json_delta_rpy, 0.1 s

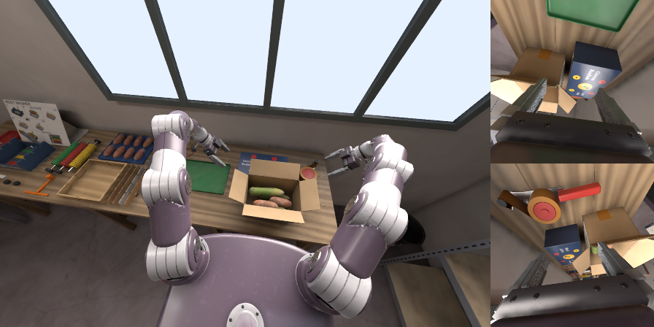R 551 -341 248, 3 57 -82, -100 4 -1, 94. L 543 193 241, -1 -57 -82, 100 0 -1, 94. Base. Head 8 53. Camera 19 9 906, 60 8 -80, 14 -99 0

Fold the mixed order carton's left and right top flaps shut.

{"right": {"position": {"x": -0.9, "y": 0.1, "z": -0.2}, "rotation": {"roll": -0.2, "pitch": 0.2, "yaw": 0.4}}}
